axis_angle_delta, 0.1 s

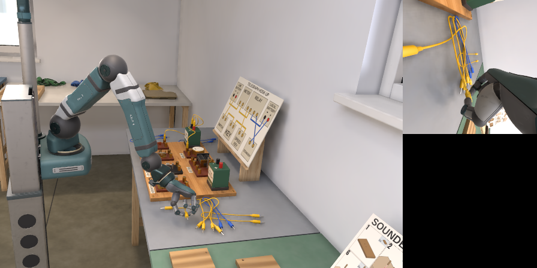R 433 -415 45, -6 -61 -79, 99 -14 3, 1, tips 18 35 107, 18 58 108, 7 45 63. Base. Camera 0 -1443 755, 39 86 -33, 92 -39 7

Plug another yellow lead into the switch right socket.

position: 0.0 0.0 0.2; rotation: 0.05 0.72 -0.69 0.2; gripper: 0.0; thumb: 0.3 1.9 -1.2; index: 0.4 -1.8 -1.2; middle: 0.0 0.0 0.0
base: 0.0 0.0 0.0
